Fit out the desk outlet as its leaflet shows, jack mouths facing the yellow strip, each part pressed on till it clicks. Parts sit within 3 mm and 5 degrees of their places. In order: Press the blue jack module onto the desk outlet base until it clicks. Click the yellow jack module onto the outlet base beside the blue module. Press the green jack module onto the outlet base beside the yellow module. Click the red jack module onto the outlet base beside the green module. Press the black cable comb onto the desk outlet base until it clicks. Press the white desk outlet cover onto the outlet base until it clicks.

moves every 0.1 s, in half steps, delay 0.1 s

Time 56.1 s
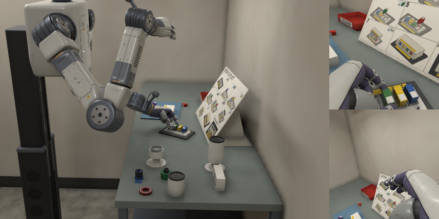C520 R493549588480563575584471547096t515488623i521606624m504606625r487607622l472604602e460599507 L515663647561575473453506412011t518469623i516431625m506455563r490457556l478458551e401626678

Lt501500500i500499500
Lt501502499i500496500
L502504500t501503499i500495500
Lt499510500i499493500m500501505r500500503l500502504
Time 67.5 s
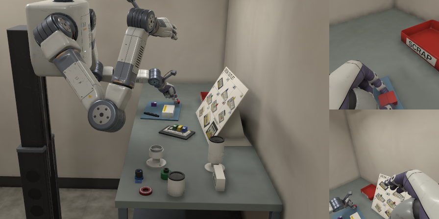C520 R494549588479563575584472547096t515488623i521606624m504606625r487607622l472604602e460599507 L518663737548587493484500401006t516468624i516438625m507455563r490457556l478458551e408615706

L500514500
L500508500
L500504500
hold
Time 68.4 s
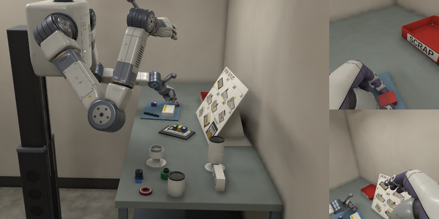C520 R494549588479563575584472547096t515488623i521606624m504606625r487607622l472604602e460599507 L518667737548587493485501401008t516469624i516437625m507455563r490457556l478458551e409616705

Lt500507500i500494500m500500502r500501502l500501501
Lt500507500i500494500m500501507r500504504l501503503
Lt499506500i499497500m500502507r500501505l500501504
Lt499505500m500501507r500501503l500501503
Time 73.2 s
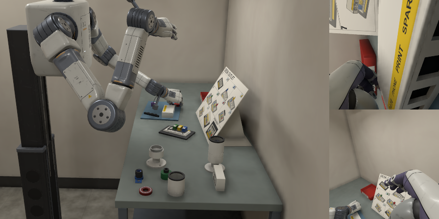C520 R494549588479563575584472547096t515488623i521606624m504606625r487607622l472604602e459599507 L518667734513564576401501516013t515473624i515433624m506457571r490460564l478461557e420596727

Lt502480494i503519494m500500497r500500497l501499498
Lt502479494i503519494m500500497l501499498
Lm500500497r500500497l500500498
Lm500500497r500499497l500500498
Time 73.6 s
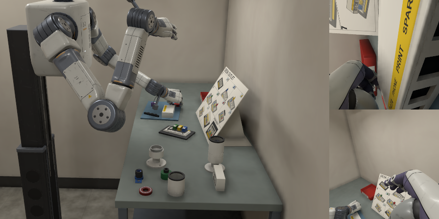C520 R494549588479563575584472547096t515488623i521606624m504606625r487607622l472604602e459599507 L518667734513564576401501516013t515473624i516434625m507457567r490460561l479460555e420595727

hold
Li502520494m500499497r500499498l500499498
L500488500498498500500
L502468500496496501500t502480494r500499498
L500448498491494502500
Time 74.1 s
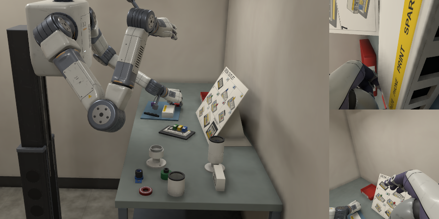C520 R494549588479563575584472547096t515488623i521606624m504606625r487607622l472604602e459599507 L518666734513565575401501516013t515472624i515433625m507456564r490459558l479459552e420595727

L501436488485490503500m500499499r499499499l500499499
L499442469477482501500
L498460444465472500500e514498501
L498478428457466500500e519514488
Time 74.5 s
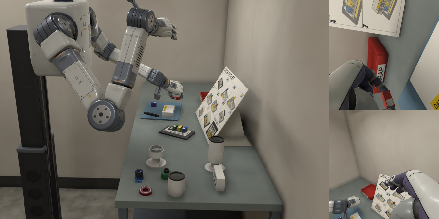C520 R493549588479563575584472547096t515488623i521606624m504606625r487607622l472604602e459599507 L518655731506572569400501508013t516472624i515433625m507455563r490458556l478458551e420590731

L497488421455466498500
L496492419456466494500
L493494421457466492500
L493494421458466488500
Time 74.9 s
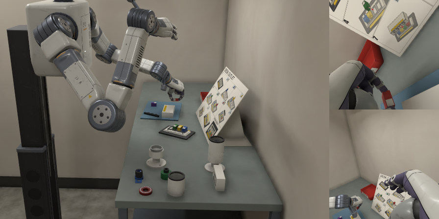C520 R494549588479563575584472547096t515488623i521606624m504606625r487607622l472604602e459599507 L517652714493590542401501483013t516472624i515433625m507455562r490458556l478458551e422594727

L491494422460466487500
L489496422460466485500
L491496422461466481500e481540465
L490498420462466479500e476542460
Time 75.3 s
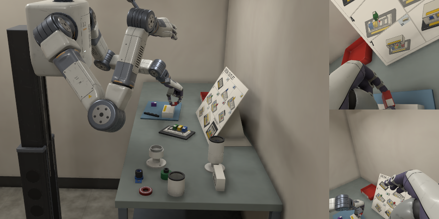C520 R494549588479563575584472547096t515488623i521606624m504606625r487607622l472604602e459599507 L515651695496599511409501459013t516472624i515433625m507455562r490458556l478458551e421602720

L488498417463466475500e468546452
L488498419465466474500
L488498419465466472500
L488498419468466468500
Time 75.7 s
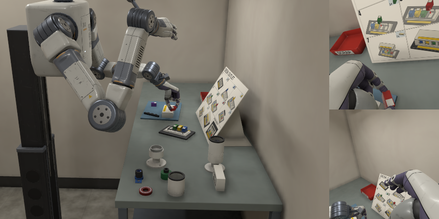C520 R494549588479563575584472547096t515488623i521606624m504606625r487607622l472604602e460599507 L513650677513598484422500437013t516472624i515433625m507455562r490458556l478458551e414612710

L486500417471466467500
L486504417475468468500e447540408
L488512419477468466500e448532404
L490520436482474471500
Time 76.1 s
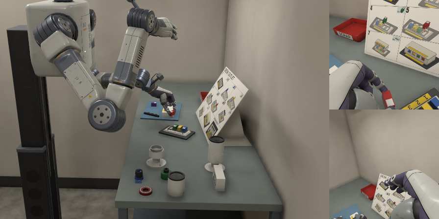C520 R494549588479563575584472547096t515488623i521606624m504606625r487607622l472604602e460599507 L511650660540586470440500420013t516472624i515433625m507455562r490458556l478458551e403622692

L492528461489486483500
L497524485495494493500
L500514498
hold
